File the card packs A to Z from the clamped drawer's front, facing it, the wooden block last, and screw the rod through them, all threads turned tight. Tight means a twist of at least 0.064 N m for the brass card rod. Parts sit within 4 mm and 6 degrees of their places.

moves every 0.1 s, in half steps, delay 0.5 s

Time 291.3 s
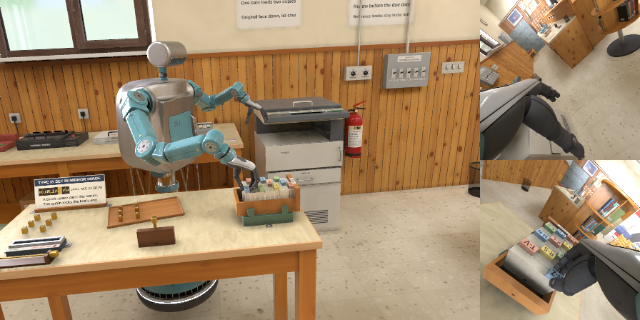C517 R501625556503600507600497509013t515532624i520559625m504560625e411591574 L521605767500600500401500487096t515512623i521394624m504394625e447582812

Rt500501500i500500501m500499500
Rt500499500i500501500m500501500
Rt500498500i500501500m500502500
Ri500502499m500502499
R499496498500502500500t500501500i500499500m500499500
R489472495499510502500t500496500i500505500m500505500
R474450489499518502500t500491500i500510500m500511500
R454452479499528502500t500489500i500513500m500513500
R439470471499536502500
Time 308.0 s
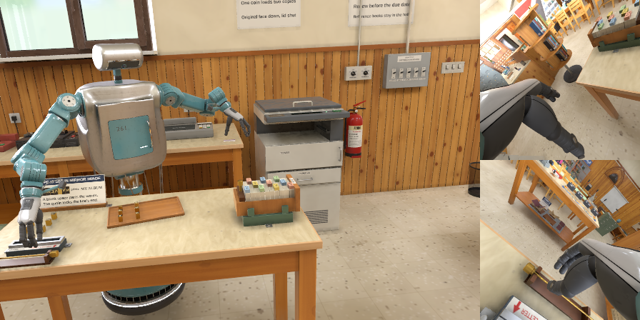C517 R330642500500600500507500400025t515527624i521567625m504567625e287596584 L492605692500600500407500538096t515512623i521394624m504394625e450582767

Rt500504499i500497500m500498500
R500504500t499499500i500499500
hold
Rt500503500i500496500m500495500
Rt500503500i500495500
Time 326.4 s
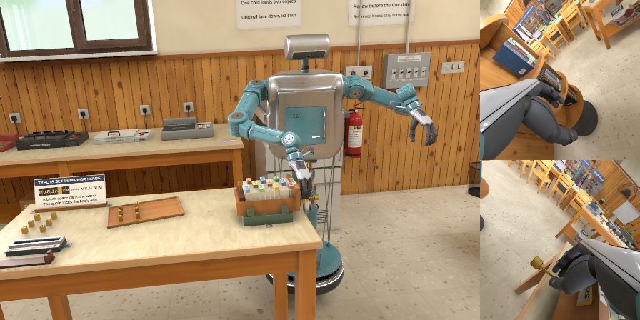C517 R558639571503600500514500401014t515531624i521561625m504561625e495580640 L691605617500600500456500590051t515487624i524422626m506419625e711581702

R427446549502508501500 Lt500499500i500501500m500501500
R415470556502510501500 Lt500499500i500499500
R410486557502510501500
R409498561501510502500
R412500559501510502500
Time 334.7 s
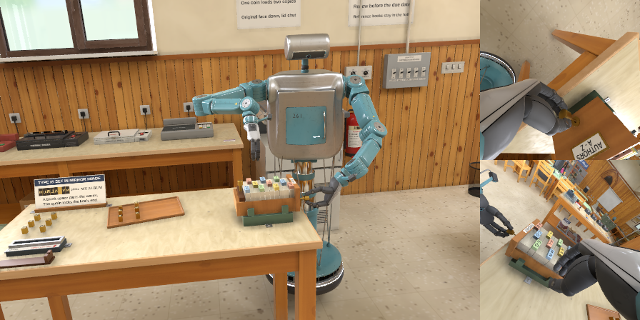C517 R513610601502600500496500400018t515530624i521563626m504563625e454563671 L561645571400500491501400492016t515469624i524438625m506439625e645599634

hold
hold
hold
L496502499472500497500t501492498i500503499m500503499
L496502499442500493500t501486496i500505498m500505498e548520515
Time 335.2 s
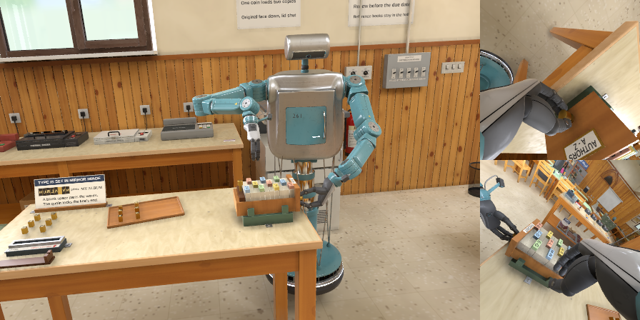C517 R513610601502600500496500400018t515530624i521563626m504563625e454563671 L555645571400500491501400492016t515470625i523439625m506439625e638598633

L498502499418500491500t502480494i499508498m499508497
L498502499405500491500i499507498
L498502499399500492500
L498500499399500492500i499505498
L498500499399500492500
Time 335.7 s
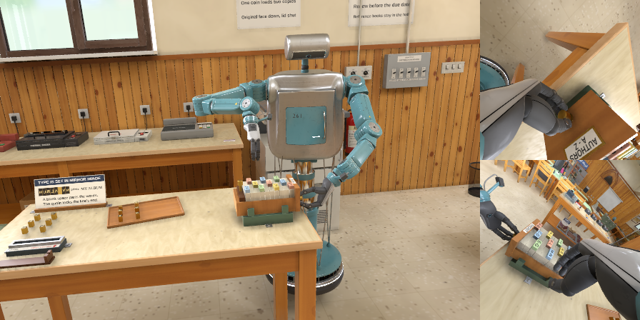C517 R513610601502600500496500400018t515530624i521563626m504563625e454563671 L555645570400500491499400505015t515470625i524440625m506439625e640598634

L498500499399500490500t501485496i499504499m500505498
L498502499405500491500t500495499i500501500m500502500
L498502499417500492500t500501500i500499500m500499500
L498500499450500495500t499501500i500499500
L498500499480500497500t499501500i500498500m500497500
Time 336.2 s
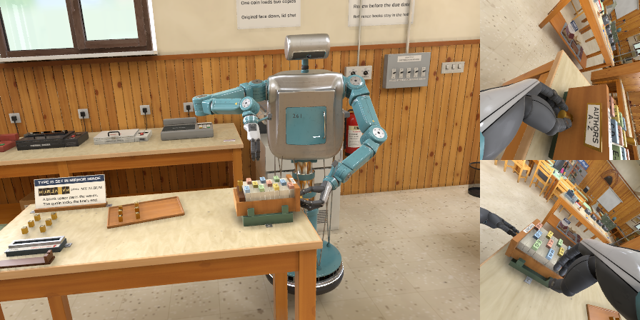C517 R513610601502600500496500400018t515530624i521563626m504563625e454564671 L555645570400500491493438578014t515469625i524441625m505440625e649606641

Lt499502500i500497500m500497500
L500500500504500501500t499505499i500494500m500494500
L500502500528498503500i500494500m500494500
L500502500557498505500t500503499i500495500m501495500
L502500501581500507500t500501500
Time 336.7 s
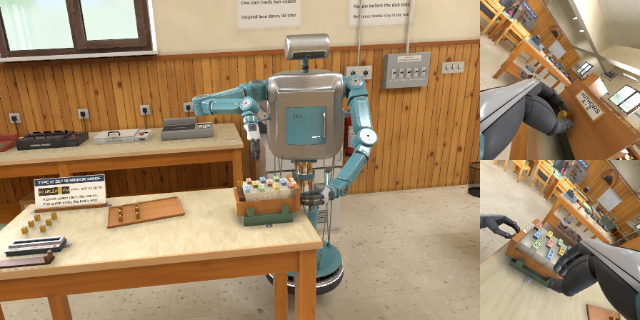C517 R513610601502600500496500400018t515530624i521563626m504563625e454564671 L554645570400500491491499600017t516472625i524440625m505439625e640609643

L500500500594502511500t500499500
L500500500599500510500
L500502500599500508500t500497500i500501500m500502500
L501502502601500508500t500495500i500503500m500504500
L499502502599502510500
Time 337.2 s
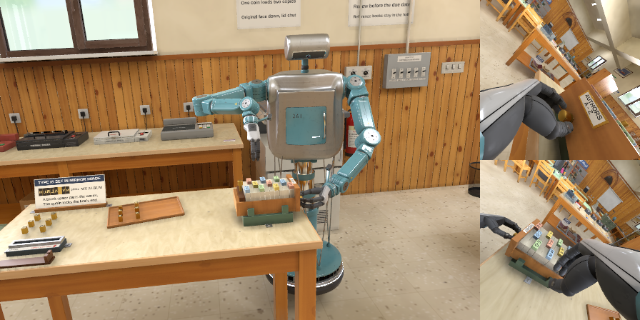C517 R513610601502600500497500400018t515530624i521563626m504563625e454564671 L554645570400500490491465593029t515476624i524432625m506432625e646609644

L499500502593502508500t500496500i500503500m500504500
L499500502575502506500t500501500i500503500m500504500
L499500502520502501500i500503500m500504500e487484488
L499502502462500496500i500503500m500504500
L502502501423500492500i500503500m500499500
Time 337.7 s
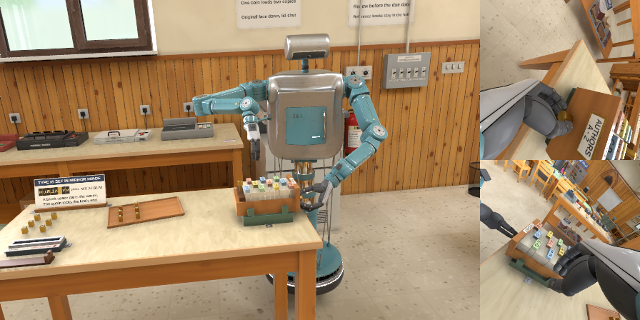C517 R513610601502600500496500400018t515530624i521563626m504563625e454564671 L555646570401500490497405530023t515472624i524434625m506434625e646602637

L502500501406500489500i500503500
L500498500399500490500i500503500
L498498499399500492500i500504500
L498498499399500492500
L499498502401500492500t500497500i500499500m500501500
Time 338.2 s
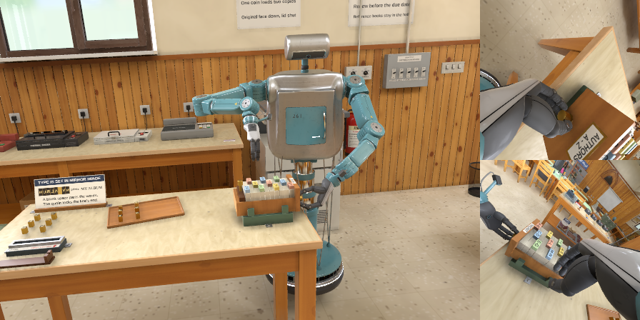C517 R513610601502600500497500400018t515530624i521563626m504563625e454563671 L554646570400500490498402519020t515473624i524438625m506439625e643599634

L499500502407500492500t500498500i500497500m500499500
L500500500419500493500t500501500i500493500m500496500
L500500500451500497500t500503500i500492500m500494500
L500498500482500499500
hold
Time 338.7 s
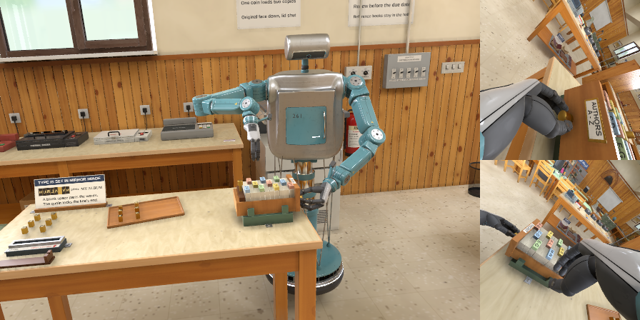C517 R513610601502600500496500400018t515530624i521563626m504563625e454564671 L554645570400500491491462592019t515473624i524441625m506437625e647609644

L501498498506498502500
L501500498530498504500
L501502498557500505500
L502500501581500507500
L500500500593500508500
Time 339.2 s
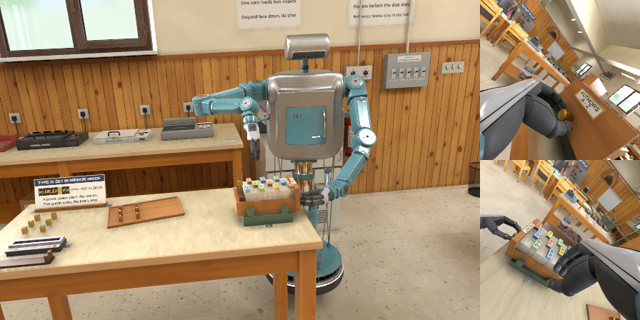C517 R513610601502600500496500400018t515530624i521563626m504563625e454563671 L554645570400500491491500600028t515475624i524432625m506431625e639610644

L499500502599502510500
L500502500601500510500t500497500i500503500m500502500
L502502501601500508500t500494500i500505500m500504500
L499502502599502508500i500505500m500504500
L499498502593502508500t501500500i500505500m500504500
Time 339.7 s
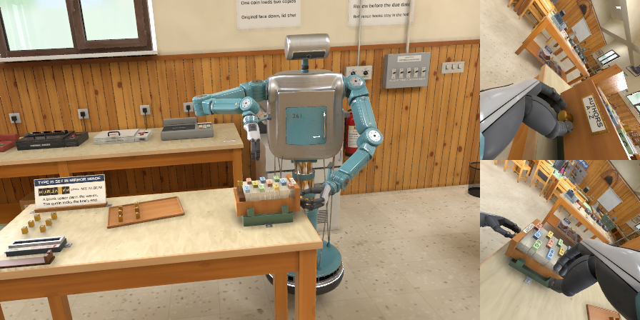C517 R513610601502600500497500400018t515530624i521563626m504563625e454564671 L554645570400500490492449585029t515475624i524432625m506431625e648609643

L498500501581500507500t501501500i500505500m500504500
L498500499548500505500i500505500m500504500
Li500506500m500504500
Li499501500m500505500
L499500502500500500500t500496499i499503499m500501499
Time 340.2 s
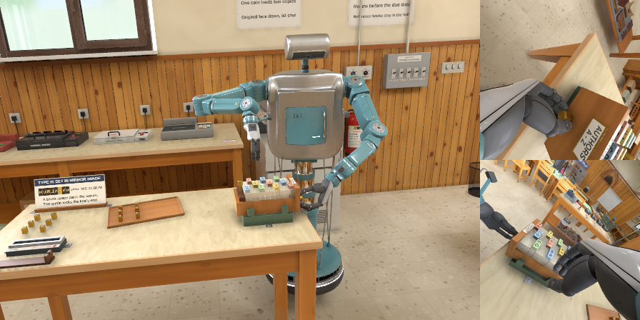C517 R513610601502600500496500400018t515530624i521563626m504563625e454564671 L554646570400500491498402522021t514471625i524436625m506435625e647600635

Lt501489497i498505498m500504498
Lt501483495i498509497m499506497
L500500500484500498500t501482495i498510497m499508497
L500500500458500495500i498511496
L502502501432500492500m500508497
L502502499411500491500
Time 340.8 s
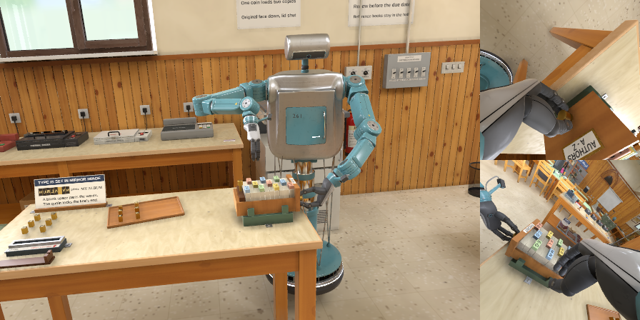C517 R513610601502600500496500400018t515530624i521563626m504563625e454564671 L554646570400500490501400492017t515472624i524440626m507439625e639596632

L502502499401500490500
L502500501399500492500
L500500500399502492500
L500500500399500490500
L502500501403498491500t501491498i499505499m500503499e464530528
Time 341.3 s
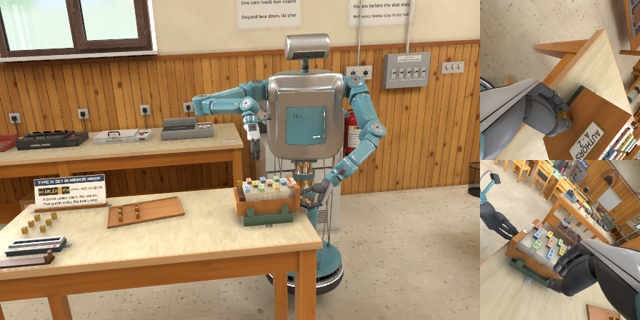C517 R513610601502600500496500400018t515530624i521563626m504563625e454563671 L554646570400500490496407536014t515470624i524442625m506440625e647601636

L502500501411498493500t501500500i500500501m500501500
L500500500434500493500t500501500i500499500m500499500
L500500500468500498500t499502500i500499500m500498500
L500500500492500500500t499502500i500498499m500497500
Lt499502499i500498499
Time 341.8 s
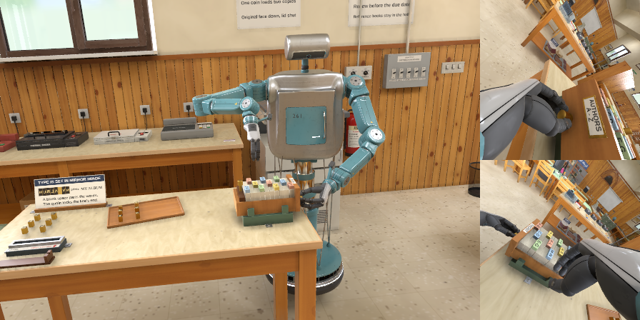C517 R513610601502600500496500400018t515530624i521563626m504563625e454564671 L554645570400500491491462592014t515470624i524442625m506440625e648608642

L501500498516500502500t500505500i500491499m500494500
L501500498542500505500t500503500m500494500
L501500498571500506500i500494500
L500500500589500507500
L499500502597500509500
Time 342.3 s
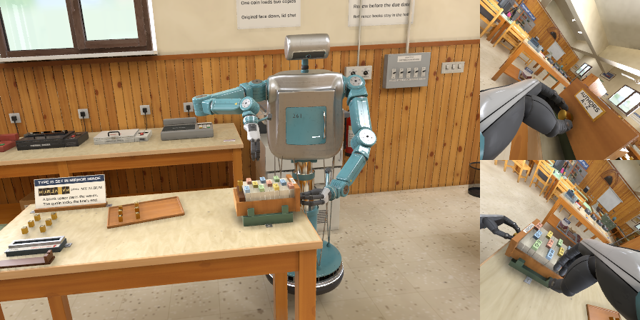C517 R513610601502600500496500400018t515530624i521563626m504563625e454563671 L554645570400500491491500600019t515473624i524439626m506437625e639610644

L502502501601500510500t500499500e520460462
L502504501601500508500t500494500i500504500m500505500
L499502502601502508500t500495500
L497500503597502509500t500495500i500505500m500505500
L498498501589502509500t500501500i500505500m500505500
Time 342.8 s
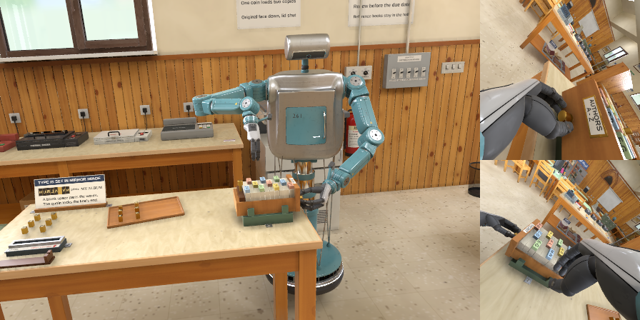C517 R513610601502600500496500400018t515530624i521563626m504563625e454564671 L554645570400499490493441581030t515476624i524431625m506431625e648607642

L499500502i500505500m500505500
L499500502490500497500t500502500i500505500m500505500
L500500500440500492500i500505500m500500499
L502500499411500491500i500505500
L501500498401500490500t500498500i499502500m500501500e537524524
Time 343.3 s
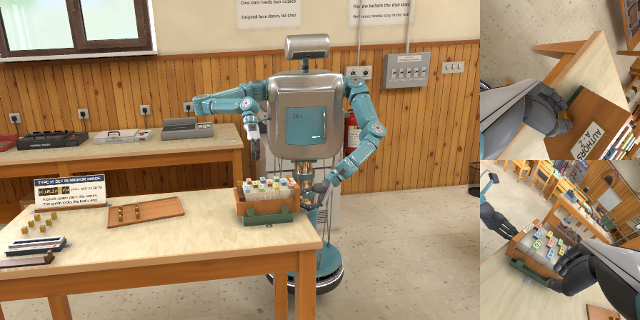C517 R513610601502600500496500400018t515530624i521563626m504563625e454564671 L554646570400500490499401514021t515472624i524436625m506436625e645600635

L499498502399500492500t501492498i499502499m500505499
L499498502399502492500t501485496i498505497m500509497
L499498502399500492500t501481494i498508496m499510496
L500500500403498491500t500492498i499505499m500505498
L500500500411498493500t500502501i500500501m500499501
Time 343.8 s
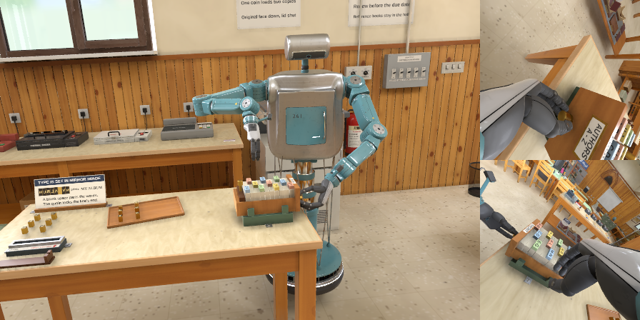C517 R513610601502600500497500400018t515530624i521563626m504563625e454564671 L555646570400501490495410544018t515474625i525442626m506438625e647601636

L500500500435500495500t499503501i500499501
L499500502468500498500t499503500i500498500m500497500
Lt499503500i500498500m500497500
Lt500504500i500497500m500496500
L501500498516500502500t500504500i500491499m500493500
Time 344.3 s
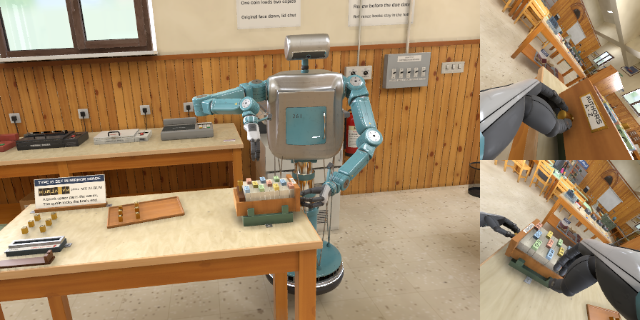C517 R513610601502600500496500400018t515530624i521563626m504563625e454564671 L554645570400500491491478597015t516471624i524442625m506441625e646610644

L501502498545500504500t500502500i500492499
L501502498571500506500t500499500
L502500501589500509500i500498500
L500498500597500509500
L500500500599500508500e518460463
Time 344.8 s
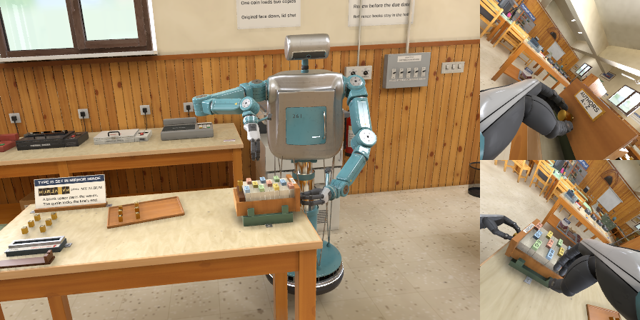C517 R513610601502600500496500400018t515530624i521563626m504563625e454564671 L554645571400500491491499600024t515475625i524438626m506436626e639610644

L500504500601500508500t500494500i500504500m500506499
L499502502601502508500
L499500502597502509500i500505500m500506500
L499500502589500509500t500500499i500505500m500505500
L499500502564500507500i500505500m500505500
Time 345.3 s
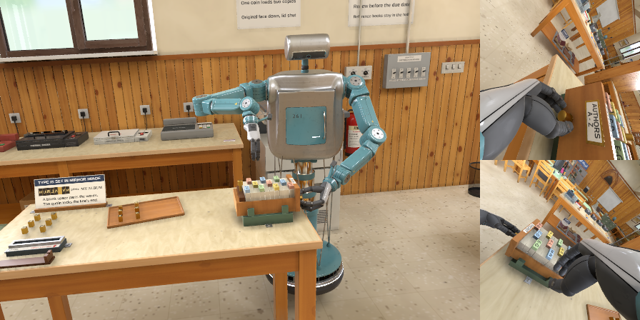C517 R513610601502600500496500400018t515530624i521563626m504563625e454564671 L554645570401500490493428569030t515475625i524431625m506431626e649605640

L499498502532502502500t500501500i500505500m500505500
Li500505500m500500499
Li500505500m500500499
L498500499t501494499i499503499m500505498
Lt502487496i498506497m499508497
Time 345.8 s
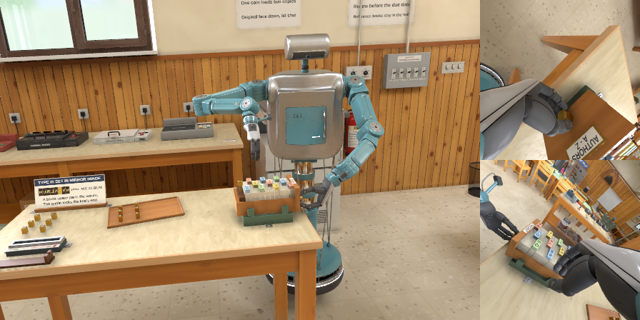C517 R513610601502600500496500400018t515530624i521563626m504563625e454564671 L554646570400500490501400496019t515472624i524438625m506439626e640598633

Lt502482494i498508496m499511496
Lt501486496i499507498m499508497
Lt501490497i499505498m500507497
L500500500484500498500
L500500500458500495500
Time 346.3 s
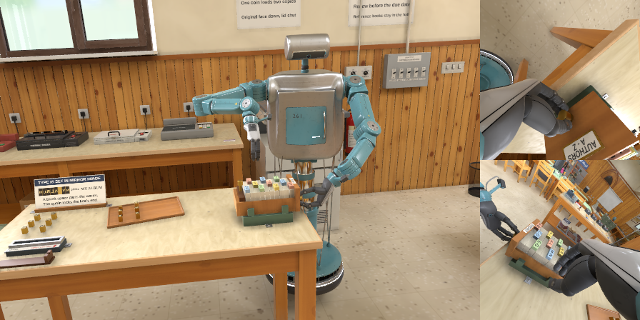C517 R513610601502600500496500400018t515530624i521563626m504563625e454564671 L554646571400500491501400492015t515471624i524441625m507440625e638597633

L502500499431498494500m500506498
L502500499413500493500
L502500499403500491500t500489497e536526526
L501500498399500492500t500487496i499506498m500508497
L500498500399500492500t500485495i499507498
L500498500399500492500t500484495m499508496e481540534
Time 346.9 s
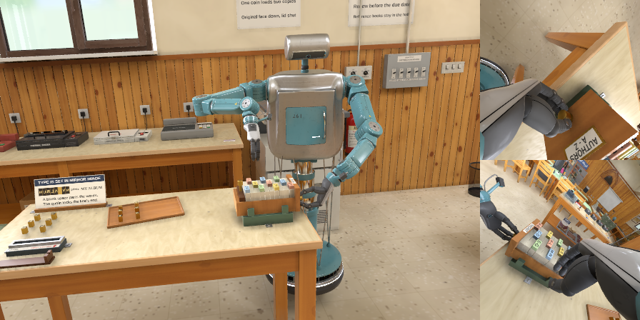C517 R513610601502600500496500400018t515530624i521563626m504563625e454563671 L554646570400501491499400505015t515470624i523441625m506441625e642598634

L500498500403498493500t500492498i500503499m499504498
L500500500411500493500t501500500i500499500m499500500
L500500500435500495500t500501500i500499500m500499500
L500498500468500498500t500502500i500498500m501498500
L500498500t499502500i500498500m501497500
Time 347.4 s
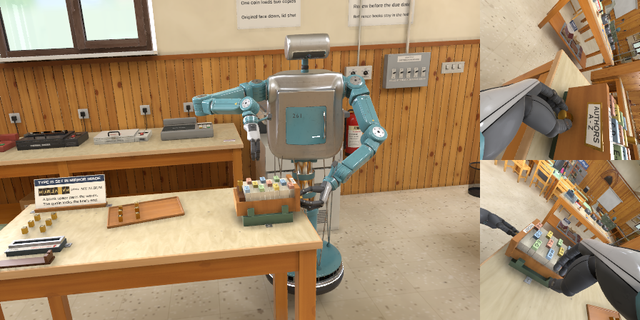C517 R513610601502600500496500400018t515530624i521563626m504563625e454563671 L554645570400500491493439579014t515470624i523441625m507441625e649606641

Lt499503500i500497500m500497500
L500500500516500502500t499504500i500494500m500492500
L501500498544500506500t499502500
L502500499571500506500i500496500m500495500
L502500501589500507500i500498500
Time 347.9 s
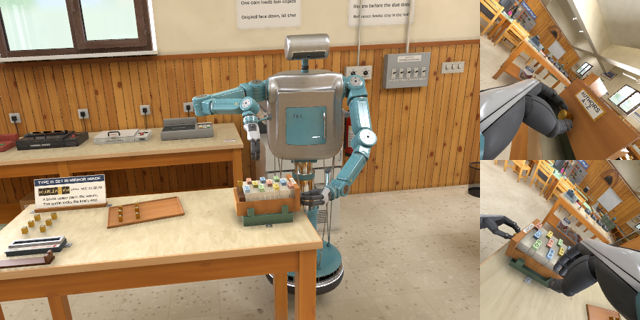C517 R513610601502600500496500400018t515530624i521563626m504563625e454564671 L554645570400500491491500600018t516472624i524439625m506440625e639610644

L499500502597500509500
L499502502599500510500i500499500
L500502500601500508500t500496500i500504500m500505500
L500502500601502508500i500504500
L498500501597502509500m500505500
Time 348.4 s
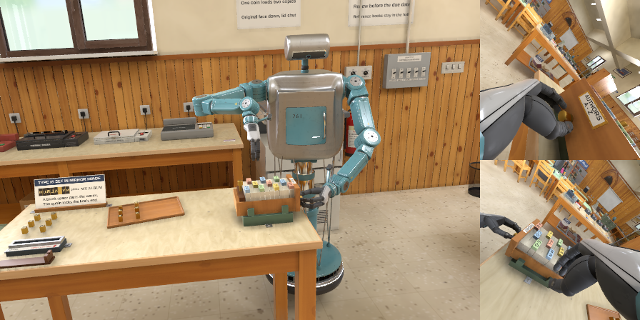C517 R513610601502600500497500400018t515530624i521563626m504563625e454564671 L554645570400500491491465593029t515476624i524433625m506431625e647609643

L499500502589502509500t500501500i500504500m500505500
L499498502i500504500m500505500
L499498502490500497500m500505500
L500502500440500492500i500504501m500500499
L500500500413500491500i500504500m500499499
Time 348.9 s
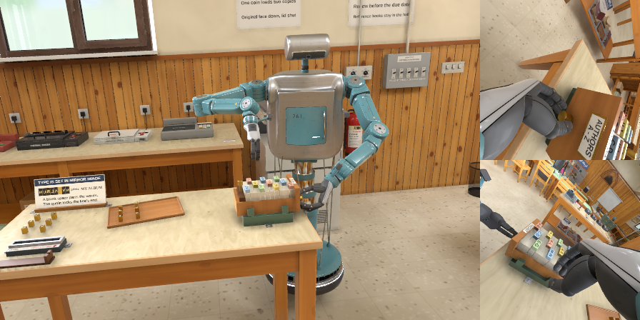C517 R513610601502600500496500400018t515530624i521563626m504563625e454564671 L554646570400500490497405530023t515473624i524435625m506435625e646599634

L501500498401500490500i500505500m500498500
L500498500399500492500i500506500
L499498502399502492500t501496500i499502499m500501500
L499498502399500492500t501489498i499505498m500505498
L499500502403500491500t501491498i499503497m500504498
